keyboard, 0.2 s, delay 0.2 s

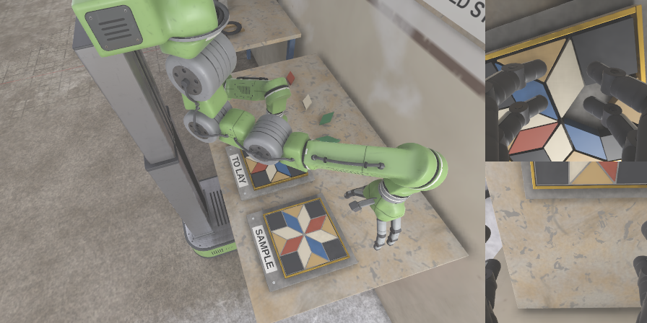R 291 676 255, -1 100 0, -29 0 96, 126, tips 18 -74 147, 18 74 147, -18 74 147, -18 -74 147. L 68 811 625, 0 100 0, 100 0 -5, 34, tips 18 25 146, 18 -25 147, -18 -25 146, -18 25 146. Base. Camera 867, -5 83 55, 100 6 0

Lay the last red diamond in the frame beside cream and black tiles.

L> d12 r1 w43 z7
